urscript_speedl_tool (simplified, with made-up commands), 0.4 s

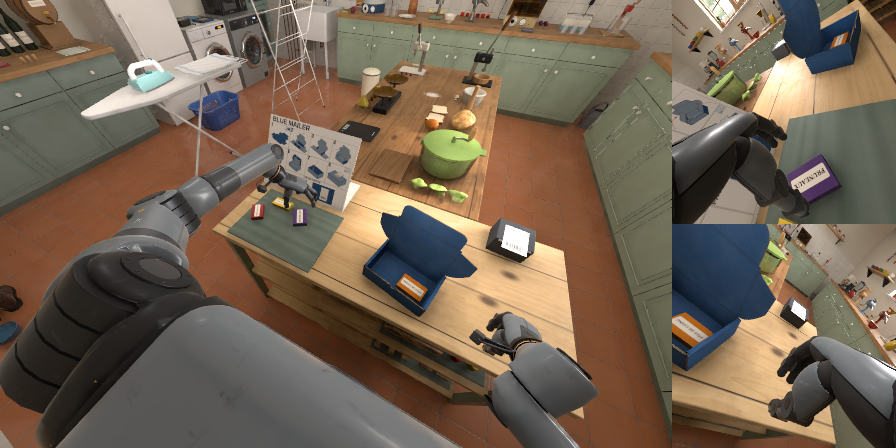R 368 583 116, 1 100 -1, 66 0 75, 33, tips 17 22 124, 26 72 124, 6 72 125, -13 40 67. L -138 629 598, 1 100 -1, -99 0 -13, 86, tips 17 4 124, 28 -98 125, 6 -98 125, -13 -40 66. Head 28 52. Camera 1502, 0 78 62, 100 0 0

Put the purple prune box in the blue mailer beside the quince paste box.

right: speedl(in_tool([0.000, 0.000, 0.000, 0.00, 0.00, 0.00]), a=5)
right: rq_move(167)
right: set_thumb([0.000, 0.000, 0.000])
right: set_index([0.000, 0.000, 0.000])
right: set_middle([0.000, 0.000, 0.000])
right: set_ring([0.000, 0.000, 0.000])
left: speedl(in_tool([-0.020, 0.017, 0.030, 0.02, 0.00, 0.04]), a=5)
left: rq_move(29)
left: set_thumb([0.000, 0.000, 0.000])
left: set_index([0.000, 0.000, 0.000])
left: set_middle([0.000, 0.000, 0.000])
left: set_ring([0.000, 0.000, 0.000])
set_head([0.00, 0.00])
